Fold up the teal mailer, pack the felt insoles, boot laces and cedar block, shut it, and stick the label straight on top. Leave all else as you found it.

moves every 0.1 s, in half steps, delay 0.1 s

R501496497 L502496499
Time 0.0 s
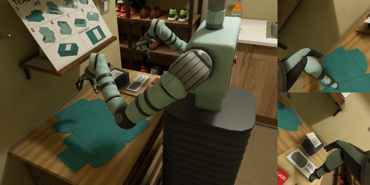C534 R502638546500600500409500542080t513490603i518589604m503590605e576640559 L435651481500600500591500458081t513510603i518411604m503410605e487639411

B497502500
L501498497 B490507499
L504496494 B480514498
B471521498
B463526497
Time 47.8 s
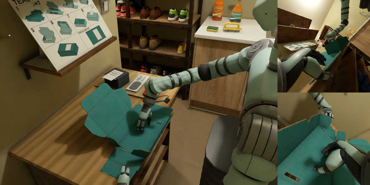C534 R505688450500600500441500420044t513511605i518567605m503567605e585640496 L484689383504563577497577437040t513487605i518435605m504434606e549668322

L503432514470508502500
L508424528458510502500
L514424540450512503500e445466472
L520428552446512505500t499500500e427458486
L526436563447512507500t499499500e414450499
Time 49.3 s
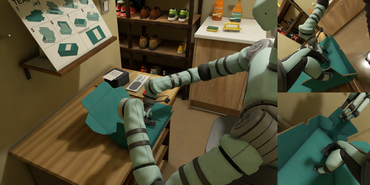C534 R505688450500600500441500420044t513511605i518568606m503567605e585640496 L500661419500600500478500402040t513487604i518435605m504434606e513646333

L464462449e489476465
Ri500500499 L460456458e484472479
L468484508500506500500
R503492501i500499500 L481520559498512501500t500501500
R505464506 L492548572498512501500t500502500
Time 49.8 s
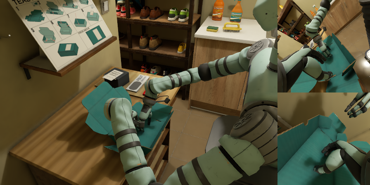C534 R505687450500600500441500420044t513511605i518568605m503567605e585640496 L491656413500600500475501403038t513485604i518435605m504434606e510640329

R510434511 L502566560501508502500
R514422509496506502500 L507582539501504502500
R520424508489512506500 L512590523e538546530
R538442512476526510500 L512584514e539542523
R555462519464538517500 L509572509e531530516
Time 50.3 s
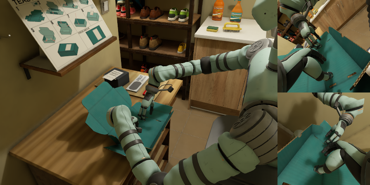C534 R509670452495599491432490427044t513511605i518568605m503567605e592635505 L491679426501600500470500405039t512486604i518435605m504434606e517651343

R565474525458546519500 L507560505e523522510
R569484525454550519500 L505550502e520518508
R571490524454550519500 L502528499
R570496522455550517500e647558458
R560508521456548507500e628558438 Li500499500
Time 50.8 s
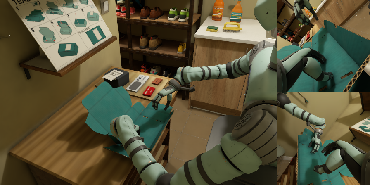C534 R526665457468588464415457469044t513511605i518567605m503567605e622645506 L492688427500600501470500405039t512487604i518435605m504436605e521654345

R549520517460546496500 Lm500498500
R535536511465542480500 Lt501500501
R522550509467538467500 Li500499501
R514562506466536457500 Li500499501m499498501
R513562503469532453500
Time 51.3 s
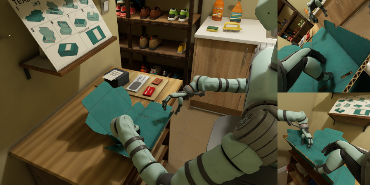C534 R537674460463577449407469520044t513511605i518567605m503567605e646658489 L492688427500600500470500405040t512487604i518435605m504434605e521654345

R507538501483518471500 Li500498501
R500512500494506489500
hold
Lm501500500
hold
Li499497500
Lt501501500
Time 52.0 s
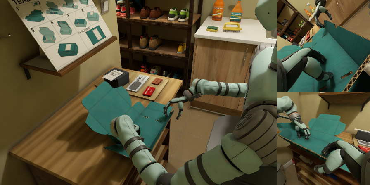C534 R538681460470577443407489534044t513511605i518567605m503567605e645662483 L492688427500600501470501405040t512487605i518435606m504434605e521654345

R497496499
hold
Li500497500
Lm499500500
Li500496500
R497504515t500503500i500498500 Lm499501500
R493516542500498500500t501513499i499492500m501496500
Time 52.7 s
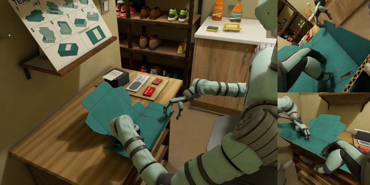C534 R538681461470577443407489534044t513511605i518567605m503567605e645662483 L492688427500600500470500405040t512487604i518435605m503434605e521654345

R485512553t500505499i500497500m500499500
R473492543t501514497i499491499m500494499e475490526
R459478526t499495500i500503500m500500501 Lt502502501
R448474509t499493501
R444474495t499490502 Lm500500501
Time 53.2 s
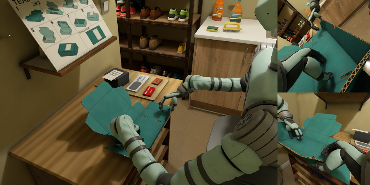C534 R531680471471577443406489533032t513518604i517562605m503564605e640658491 L492688427500600500470500405040t512487604i518435605m503434605e520654345

R445480481m500501500
R452488464t502498500 Lm501500501
R461498455
R474504450
R489508449t502502500 Lt501501500m500499501
